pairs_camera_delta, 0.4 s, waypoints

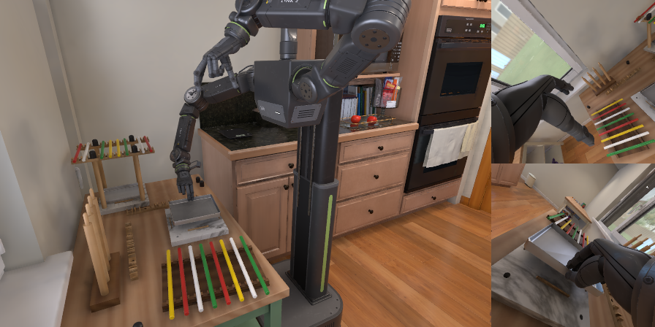R -231 146 1161, 12 99 8, 28 4 -96, 0, tips 12 33 103, 19 42 105, 5 43 104, -9 36 47, -18 35 43. L -72 -199 707, 2 94 35, 91 -16 38, 81, tips 13 11 103, 20 -89 104, 5 -90 105, -8 -33 56, -18 -33 51. Base. Camera 614, -2 -94 -35

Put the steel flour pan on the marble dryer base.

R: position x=+0 y=+27 z=+10 rotation rx=-0.2 ry=-0.6 rz=+0.4 thumb thumb_x=+7 thumb_y=+34 thumb_z=-21 index index_x=-7 index_y=-24 index_z=-15 middle middle_x=-2 middle_y=-21 middle_z=-16 ring ring_x=+0 ring_y=+0 ring_z=+0 little little_x=+0 little_y=+0 little_z=+0 | L: position x=+0 y=+0 z=-1 thumb thumb_x=+0 thumb_y=+0 thumb_z=+0 index index_x=+0 index_y=+0 index_z=+0 middle middle_x=+0 middle_y=+0 middle_z=+0 ring ring_x=+0 ring_y=+0 ring_z=+0 little little_x=+0 little_y=+0 little_z=+0 | base forward=+0 left=+0 turn_left=+0.0
